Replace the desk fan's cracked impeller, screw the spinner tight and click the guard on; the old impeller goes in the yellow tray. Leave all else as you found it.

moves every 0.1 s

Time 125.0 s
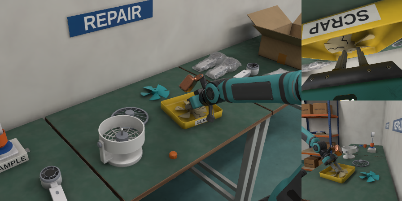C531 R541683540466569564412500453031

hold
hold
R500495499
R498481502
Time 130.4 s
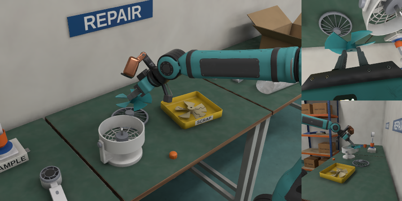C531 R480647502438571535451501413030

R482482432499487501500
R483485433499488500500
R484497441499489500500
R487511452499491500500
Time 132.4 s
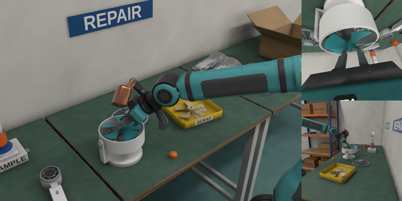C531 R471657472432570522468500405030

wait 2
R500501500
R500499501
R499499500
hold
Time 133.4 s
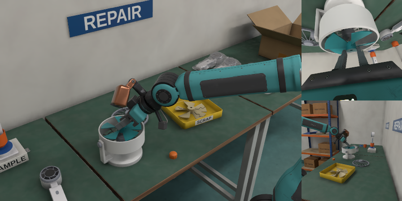C531 R471657472433571523468500405030

R502500499
hold
R502500500
hold
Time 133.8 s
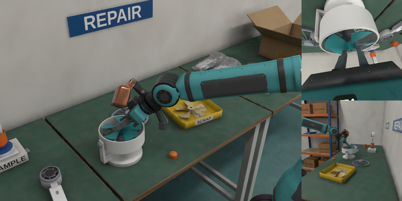C531 R472658472433570523468500405030

R501499501
R500499501
hold
R499499500
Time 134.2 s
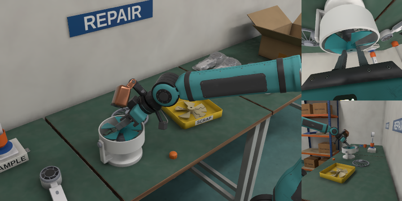C531 R471658472433571522468500405030

R500500499
R500501499
R501501499
hold
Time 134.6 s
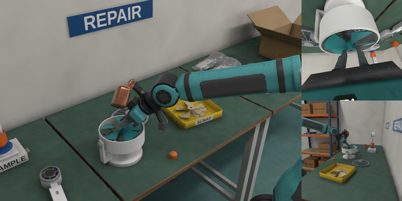C531 R471658472433571522468500405030

hold
hold
R501504499
R501509499
R500512499
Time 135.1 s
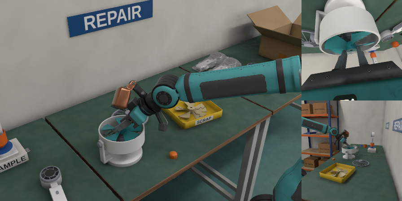C531 R471660472433571522468500405030

R500510499
hold
hold
R501500500
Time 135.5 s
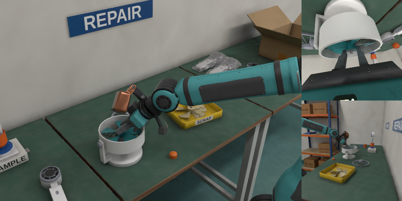C531 R471662472433571522468500405030

hold
hold
R501499499500500500515
hold
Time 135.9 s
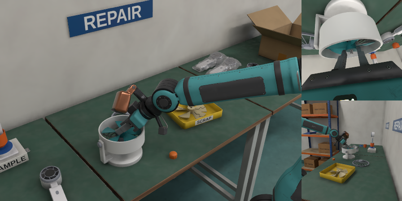C531 R471662472433570522468500405043

hold
hold
R501496499
R501482499501499499500
R504466499504496497500
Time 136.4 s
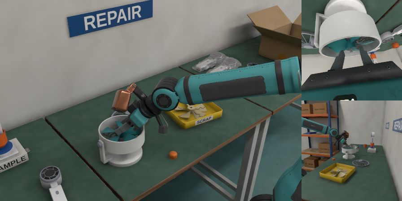C531 R472661472433571522469500405045

R514460499512485490500
R525466498520473481500
R534483497526463475500
R538497496527457472500
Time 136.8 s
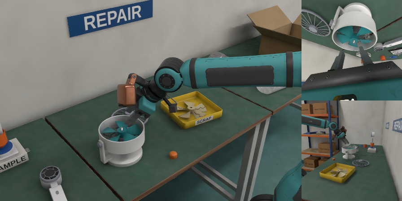C531 R480650471443580520503527404045

R540508496525452471500
R540511496523450471500
R540512495520448472500
R541512495517447473500
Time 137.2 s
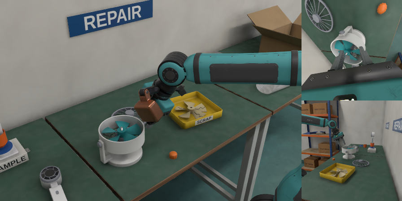C531 R493653470462591515566538435045

R541512495513445474500
R541512495510444475500
R541512495506443476500
R541515495503443477500
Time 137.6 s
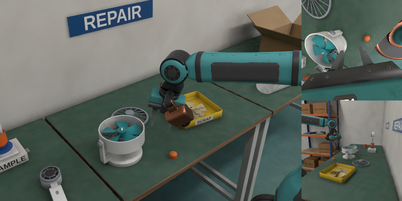C531 R507657468483598507598518496045

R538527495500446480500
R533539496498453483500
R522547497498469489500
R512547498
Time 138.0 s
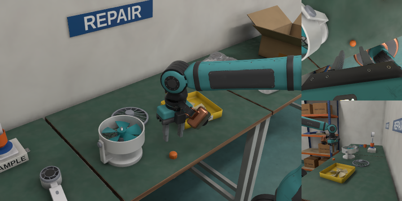C531 R518671467499600500589501546045

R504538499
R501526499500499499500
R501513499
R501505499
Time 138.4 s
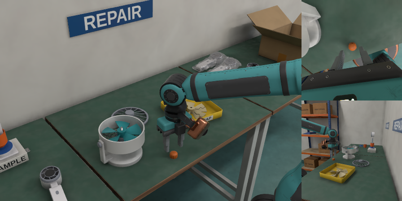C531 R518680467500600500588500547045

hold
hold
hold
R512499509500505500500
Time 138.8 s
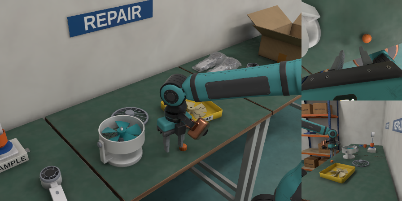C531 R518680467500600500588500547045

R522499518500509500500
R527499522500511500500
R523500519500509500500
R514502512500506500500
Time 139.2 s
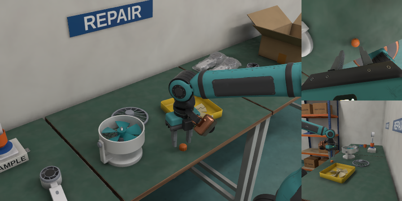C531 R526680474500600499593500537045

R507502505
R503501501
hold
hold
hold
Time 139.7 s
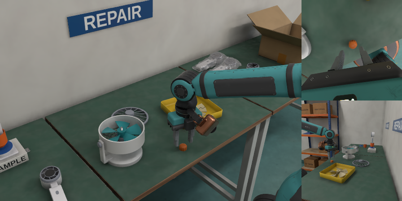C531 R527681475500600500594500535045

R501510505500502500500
R502520509500503500500
R502524509500503500500
R502519505
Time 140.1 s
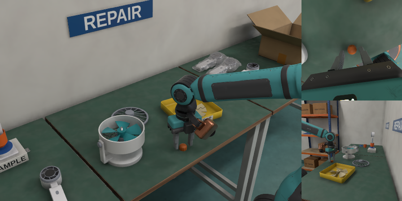C531 R528687477500600499595500533045

R501510501
hold
hold
hold
R501499499501500500460
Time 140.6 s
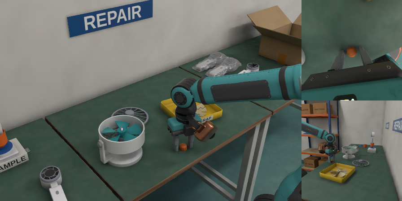C531 R528689478500600500595500532045

R501499499500500500460
R501499499500500500460
R500499499500500500473
hold
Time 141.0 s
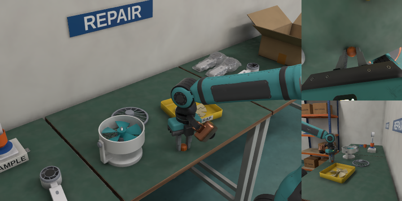C531 R528689477500600500595500532026

hold
R501491500
R501476500
R500459500
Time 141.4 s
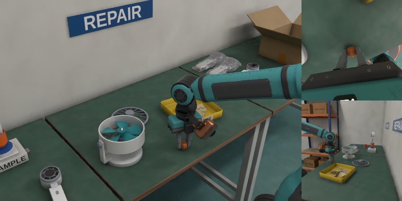C531 R528684478500600500595500532026

R500448499
R494445498
R486445497500498500500
R471452496500496500500
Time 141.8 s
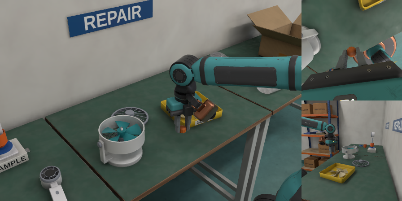C531 R526668477500600500594500533026

R457462494500494500500
R446473493500492500500
R440480492500491500500
R438484492500491500500
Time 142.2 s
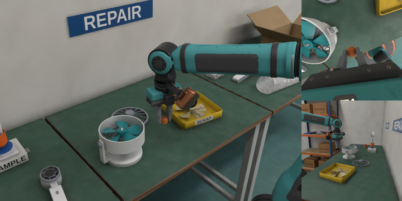C531 R507656475501600500591499542026

R438485491499491501500
R438485491499491501500
R439485491500491501500
R443490492500492501500
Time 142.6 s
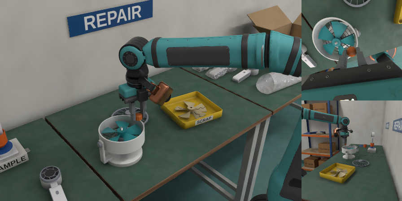C531 R487651473500600500586500550026

R450499493500493501500
R465508495500495501500
R481514497
R495514499
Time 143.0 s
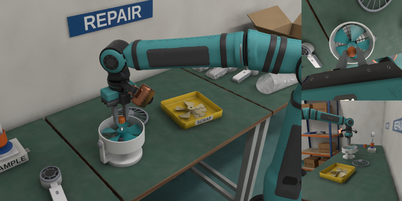C531 R473654472500600500583500556026

R501510500
R502505500
hold
hold
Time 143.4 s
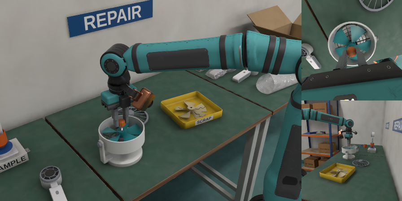C531 R473656472500600500583500556026

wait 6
R502504500
R502510500
R502513500
R502512500
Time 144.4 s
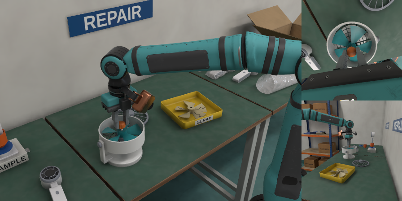C531 R473659472500600500583500556026

R502507500
hold
R501500500500500500500
hold
hold
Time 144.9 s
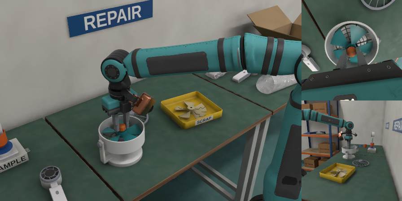C531 R473661472500600500583500556026

R501500500500523500500
R501500500500546500500
R501500500500564500500
R501500500500568500500
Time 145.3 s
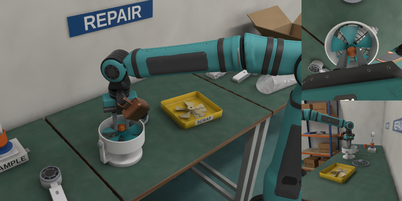C531 R473661472500600500600500507026

R501500500500569500500
R501500500500569500500
R501500500500569500500
R501500500500569500500
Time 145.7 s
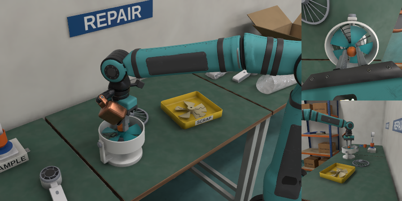C531 R473661472500600500580500440026

R501500500500570500500
R501500500500570500500
R501500500500570500500
R501500500500569500500
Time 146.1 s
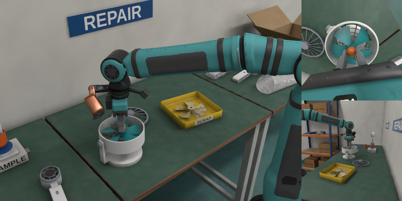C531 R473661472500600500498500400026

R501500500500569500500
R501500500500569500500
R501500500500569500500
R501500500500569501500
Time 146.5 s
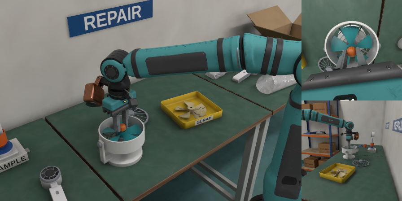C531 R473661472500600500425500433026

R501500500500569501500
R501500500500570501500
R501500500500570500500
R501500500500570500500
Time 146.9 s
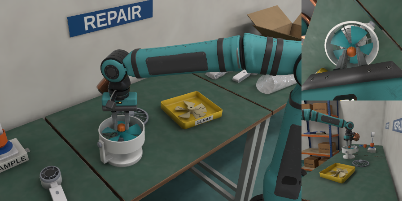C531 R473661472500600500401500511026

R501500500500569500500
R501500500501569500500
R501500500501569500500
R501500500501566500500
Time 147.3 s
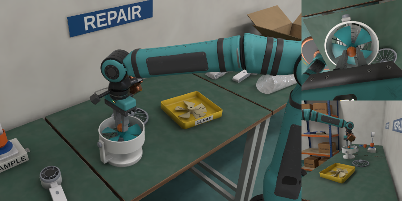C531 R473661472500600500440500580026

R501500500500546500500
R501500500500524500500
hold
hold
